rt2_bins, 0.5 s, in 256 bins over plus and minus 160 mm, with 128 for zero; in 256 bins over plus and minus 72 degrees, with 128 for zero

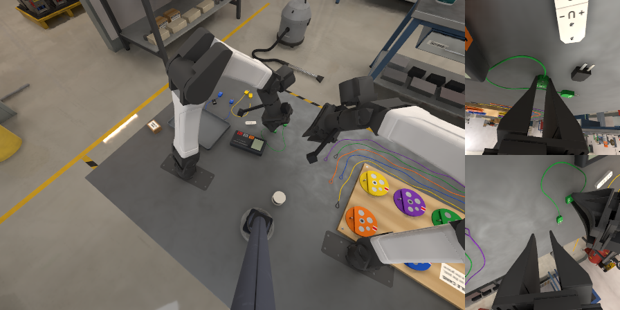R 326 -35 99, 35 40 -85, -6 91 41, 21. L 370 94 14, 4 -51 -86, 100 8 0, 15. Camera -103 30 626, 42 22 -88, 46 -89 0

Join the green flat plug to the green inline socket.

0 128 128 128 128 128 128 184 125 127 128 126 130 127 162
